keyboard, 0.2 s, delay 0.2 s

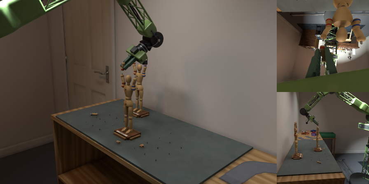R -84 270 1387, -68 62 -38, 67 32 -68, 15. Base. Camera 1487, 0 28 96, 100 -1 0

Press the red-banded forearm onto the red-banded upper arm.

> d1 x14
